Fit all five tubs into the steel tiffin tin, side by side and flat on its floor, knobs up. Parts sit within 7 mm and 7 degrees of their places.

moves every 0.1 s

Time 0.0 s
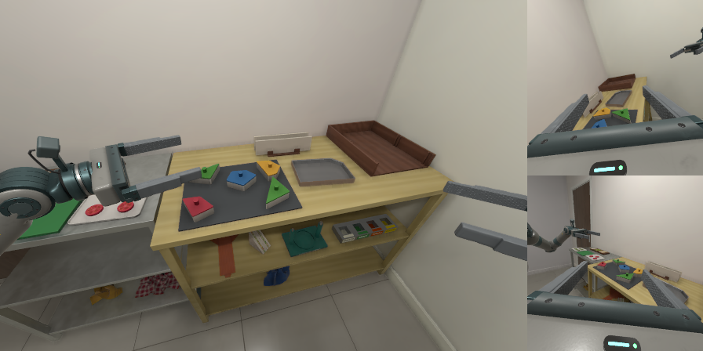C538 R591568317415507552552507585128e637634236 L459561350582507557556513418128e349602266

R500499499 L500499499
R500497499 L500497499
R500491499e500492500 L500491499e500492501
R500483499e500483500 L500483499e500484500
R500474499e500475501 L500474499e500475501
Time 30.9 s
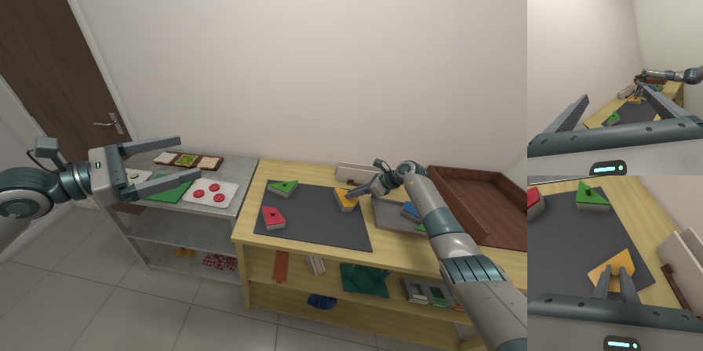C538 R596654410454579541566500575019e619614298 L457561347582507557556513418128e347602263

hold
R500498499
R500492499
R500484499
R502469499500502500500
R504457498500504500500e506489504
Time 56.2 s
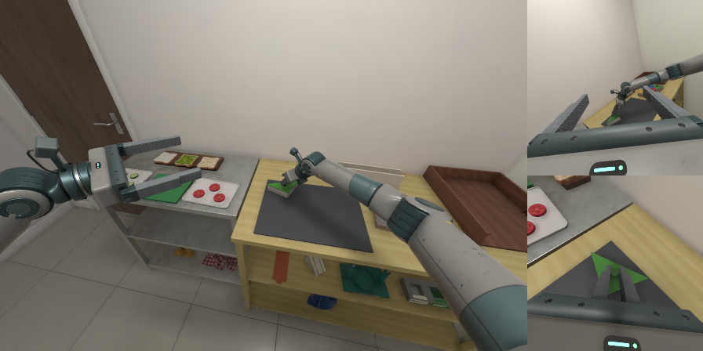C538 R526653431470579554587500549019e593593323 L457561347582507557556513418128e347602263

R508462495500503500500
R519452491500507500500e524475499
R533449485500511500500e535477493
R549456479500516500500e544481487
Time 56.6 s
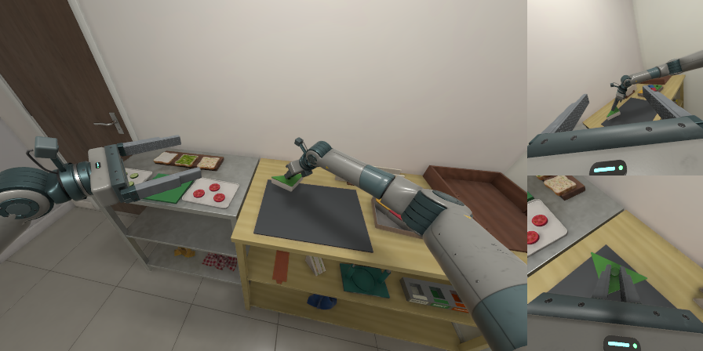C538 R529640434473579555590499544019e597586328 L455559352582507557556513418128e345600268

R561470474500521501500e548490480
R569483471500524501500
R573493469500525501500
R575497468500526500500
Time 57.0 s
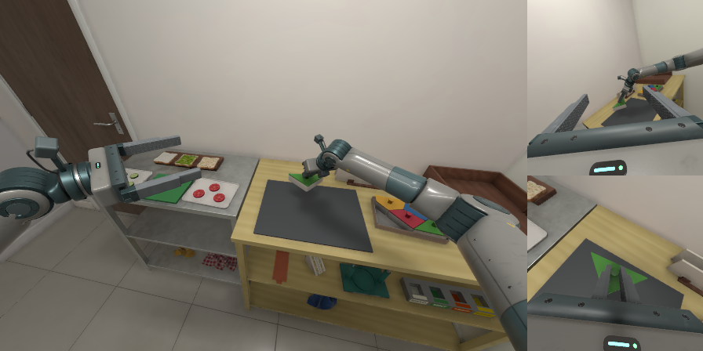C538 R552634420488579561598500520019e615585316 L457561347582507557556513418128e347602263

R575498467500526500500
R576498467500527500500
R576499466500527500500
R576500466500527500500e533499472
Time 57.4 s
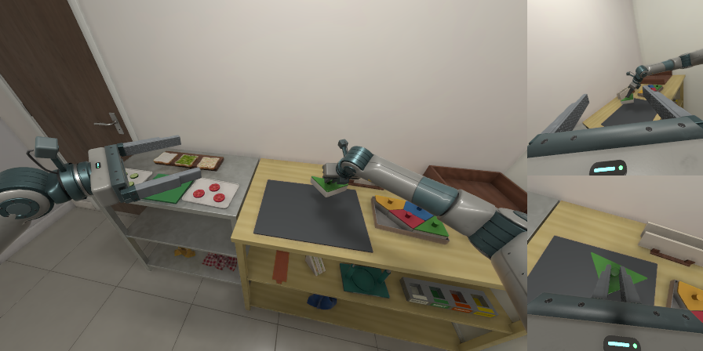C538 R575634410505579562600500492019e627586307 L457561347582507557556513418128e347602263

R575499466500526500500
R575499466500526500500
R575499465500526500500
R575500465500526500500
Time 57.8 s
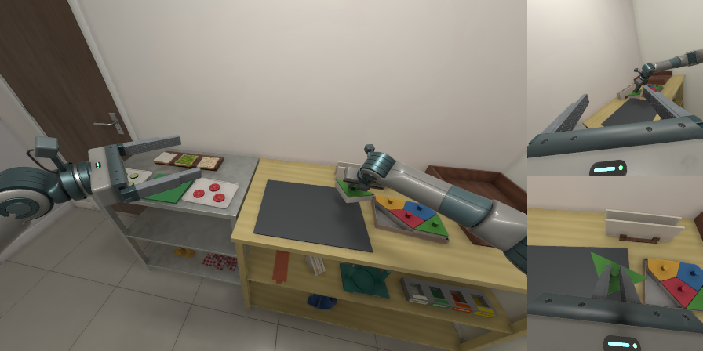C538 R598634400521579558594501465019e637586297 L457560347582507557556513418128e347602263

R574503465499526500500
R573508465499526500500e521498474
R571513466500526499500e519499475
R564519468500523499500
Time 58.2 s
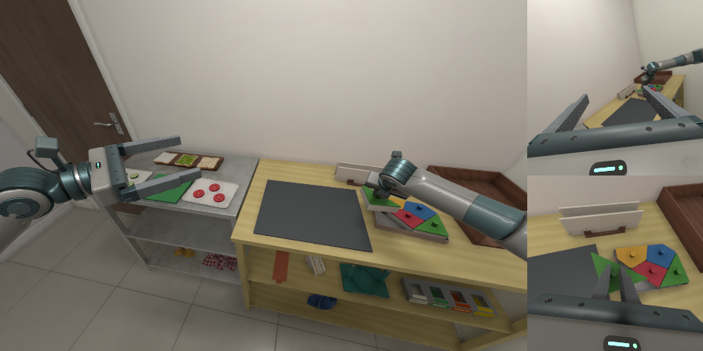C538 R620637390536579550581501441019e645585289 L457561347582507557556513418128e347602263

R554522472500520499500
R539520480500514500500
R525515487500509500500
R512510493
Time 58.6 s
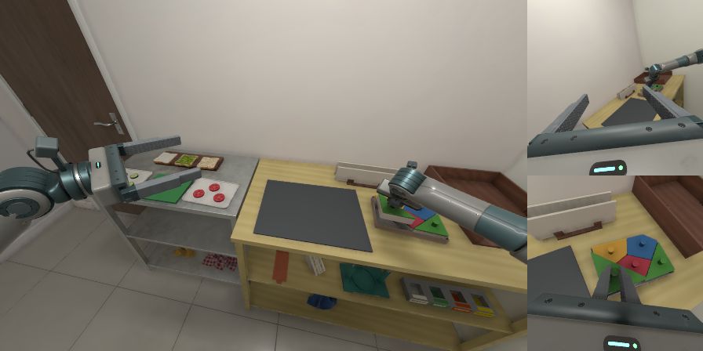C538 R632643384543579544571500429019e648587283 L457560347582507557556513418128e347602263

hold
hold
hold
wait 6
R499500499
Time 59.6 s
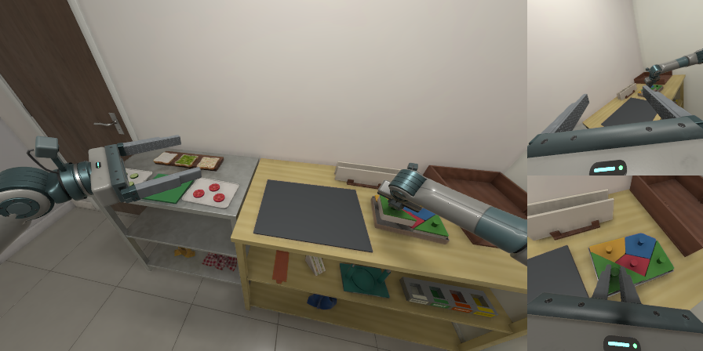C538 R633644384544579543570500429019e648587282 L457560347582507557556513418128e347602263

R499502499
R499504498
R499506498
R499506498
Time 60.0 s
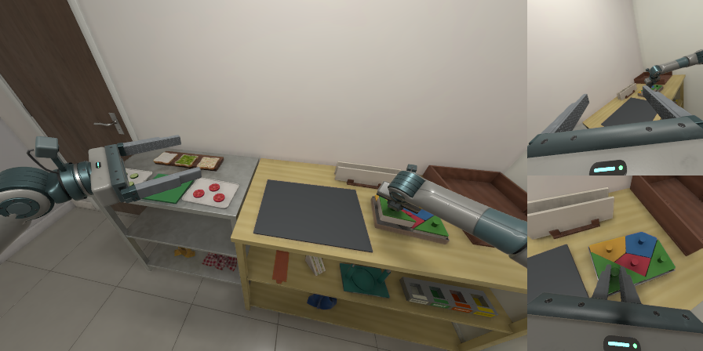C538 R632645384544579543570500429019e648588282 L457560347582507557556513418128e347602263

R499507499
R500506499
R500507499
R500507499
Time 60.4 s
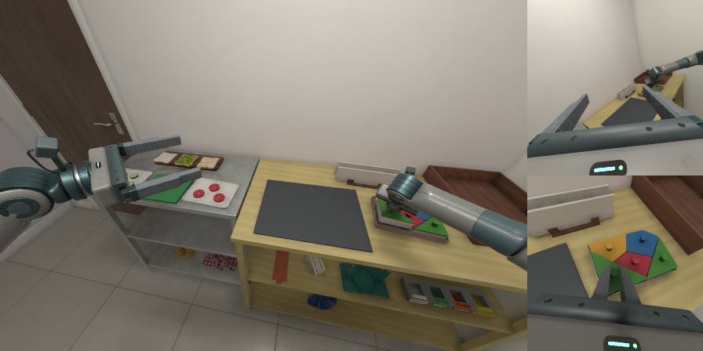C538 R632648384544579543570500429019e648589282 L457560347582507557556513418128e347602263

R500507499
R500507499
R500506499
R500506499
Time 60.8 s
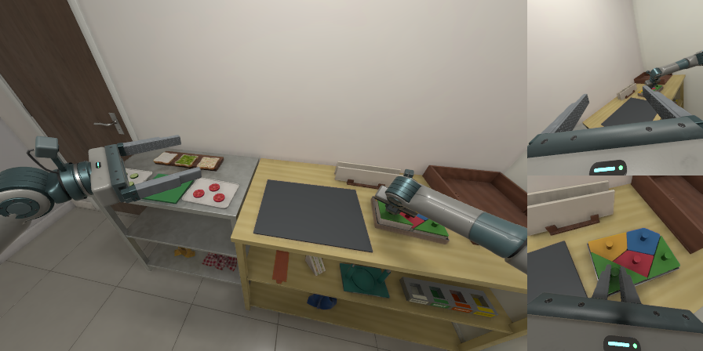C538 R632650384544579543570500429019e647590282 L457560347582507557556513418128e347602263

R500506499
R500506499
R500507499
R500507499
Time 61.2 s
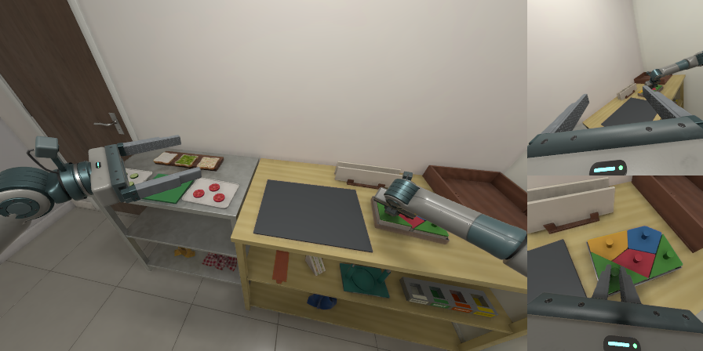C538 R632653384544579543570500429019e647591282 L457560347582507557556513418128e347602263

R500507499
R500505499
hold
hold
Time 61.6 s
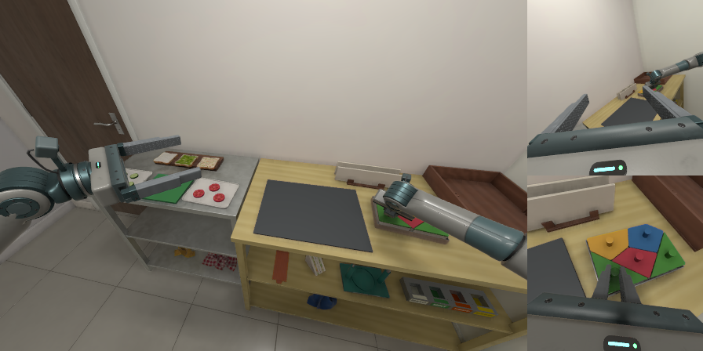C538 R632655384544579543570500429019e646592282 L457560347582507557556513418128e347602263

hold
R499500499500500500526
hold
hold
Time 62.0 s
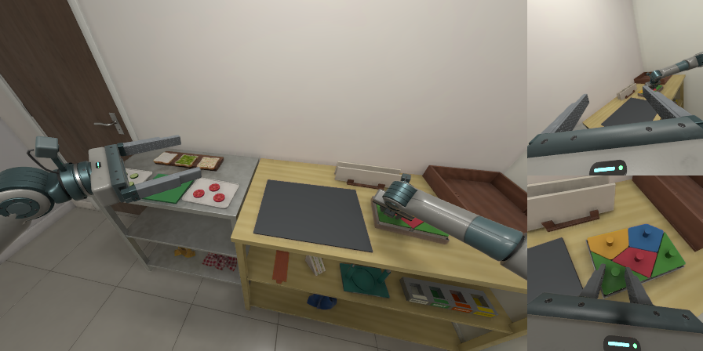C538 R632655384544579543570500429045e646592282 L457561347582507557556513418128e347602263

hold
R501498498
R500493498
R500485498
R498472497
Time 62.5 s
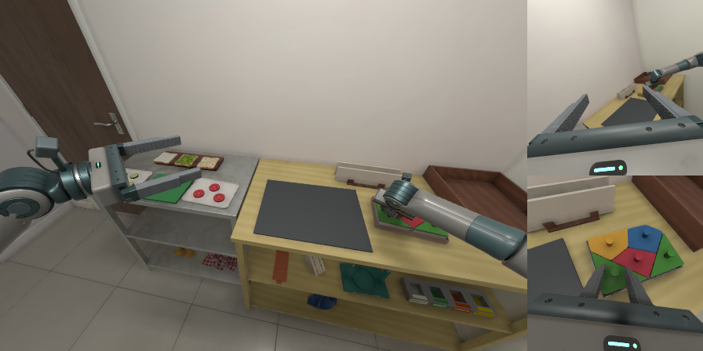C538 R632653384544579543570500429045e647592282 L457560347582507557556513418128e347602263

R495461494
R491451490e506480502
R488446487e506477503
R486445485
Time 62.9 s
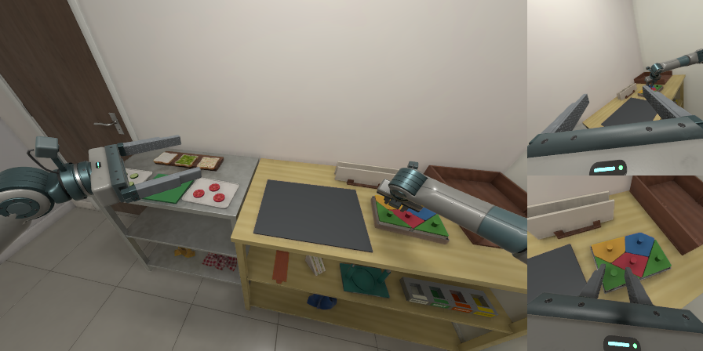C538 R629639381544579543570500429045e649586282 L457560347582507557556513418128e347602263

R487447485
R489456487
R492467490
R495480494
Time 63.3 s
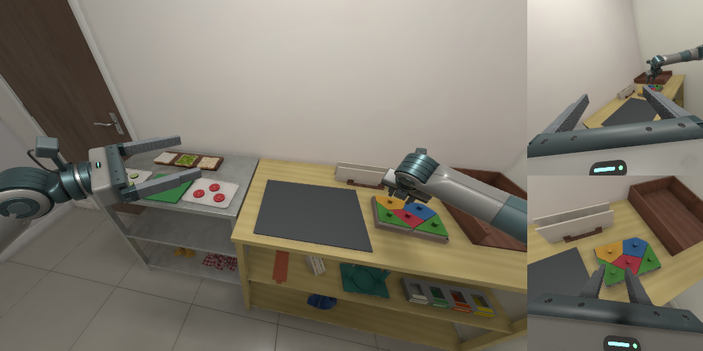C538 R626626378544579543570500429045e650581283 L457560347582507557556513418128e347602263

hold
hold
hold
hold
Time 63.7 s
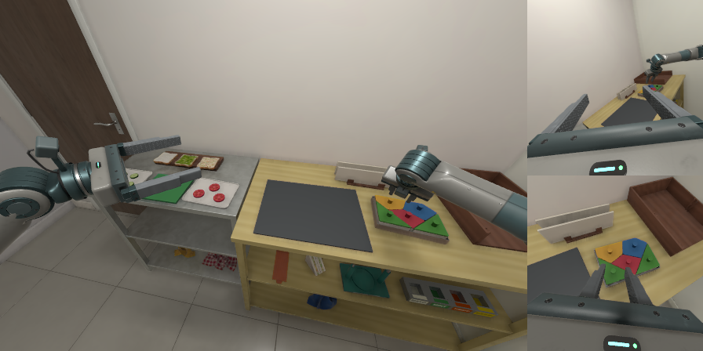C538 R626624377544579543570500429045e650580283 L457560347582507557556513418128e347602263

hold
hold
hold
hold
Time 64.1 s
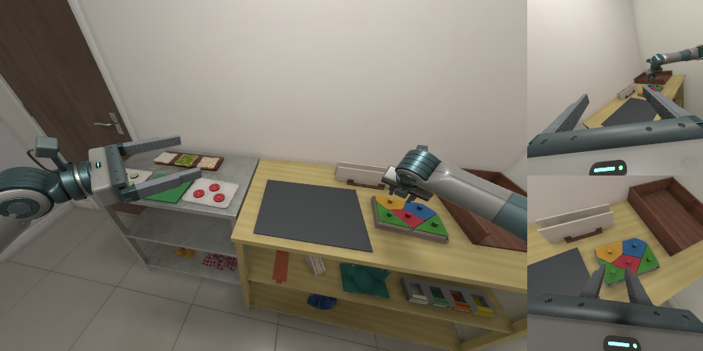C538 R626624377544579543570500429045e650580283 L457560347582507557556513418128e347602263

hold
hold
hold
hold
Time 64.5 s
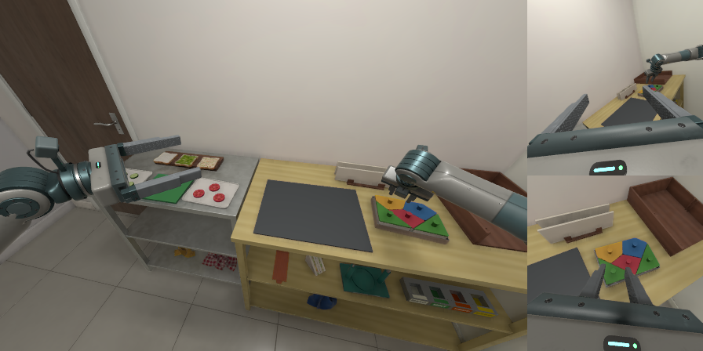C538 R626624377544579543570500429045e650580283 L457560347582507557556513418128e347602263

done
